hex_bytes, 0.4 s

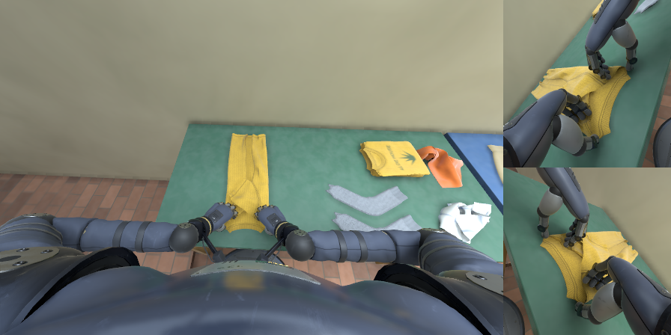R 46 652 155, -5 100 8, -52 -10 85, 36, tips 15 21 124, 21 72 125, 4 73 125, -12 73 121, -27 75 109. L -89 652 163, 6 100 7, -62 9 -78, 36, tips 15 -22 124, 21 -72 125, 4 -73 125, -13 -73 122, -28 -75 109. Base. Head 3 58. Camera 1469, 0 85 53, 100 0 0

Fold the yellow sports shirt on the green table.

8018058078287FC7FEDED80E8ED7C78007797E68007B37EC8007C48017FE7C88008027FF8047EA7FD802FAB8166E27AE7F889B7E080086C7E680083A8017FE83E800800800800800800
